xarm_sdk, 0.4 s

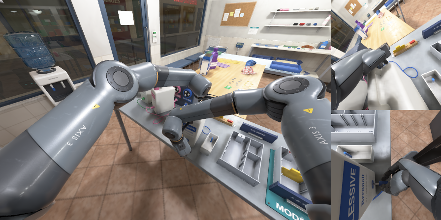R 494 -84 935, 65 -7 -76, -70 -45 -56, 2, tips 17 34 123, 24 58 125, 6 45 63, -14 43 56. L 648 -189 1068, 0 0 -100, -88 47 0, 0, tips 58 -90 67, 27 -87 124, 6 -88 124, -16 -89 121. Base. Camera 135 4 1476, 77 3 -63, 4 -100 0
right.set_servo_cartesian([493.7, -83.7, 935.3, -143.6, -19.7, -71.2])
right.set_gripper_position(14)
right.move_thumb(16.6, 33.5, 123.5)
right.move_index(24.5, 58.0, 124.7)
right.move_middle(5.6, 45.2, 63.1)
right.move_ring(-13.5, 42.6, 56.2)
left.set_servo_cartesian([648.1, -188.9, 1067.7, -179.8, 0.0, -118.3])
left.set_gripper_position(0)
left.move_thumb(58.2, -89.9, 67.3)
left.move_index(27.2, -86.8, 124.3)
left.move_middle(5.6, -87.6, 124.4)
left.move_ring(-16.3, -88.7, 120.6)
base.move(0.0, 0.0, 0.0)

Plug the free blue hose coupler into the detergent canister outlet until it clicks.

right.set_servo_cartesian([495.8, -83.8, 934.2, -143.5, -19.7, -71.3])
right.set_gripper_position(20)
right.move_thumb(16.5, 32.5, 123.5)
right.move_index(24.5, 59.3, 124.8)
right.move_middle(5.6, 45.2, 63.0)
right.move_ring(-13.4, 42.6, 56.1)
left.set_servo_cartesian([648.5, -189.3, 1067.9, -179.8, 0.0, -118.3])
left.move_thumb(57.8, -90.1, 66.8)
left.move_index(26.8, -87.0, 124.3)
left.move_ring(-15.9, -88.3, 120.8)
